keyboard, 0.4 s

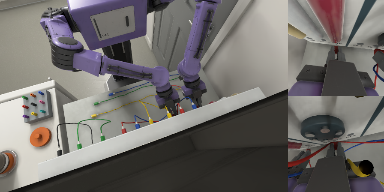R 139 661 165, 36 75 -55, -92 21 -32, 12. L 260 665 210, 36 75 -56, -93 21 -32, 12. Base. Camera 776, 0 93 37, 100 0 0

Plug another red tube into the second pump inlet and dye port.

R> x10 L> x10
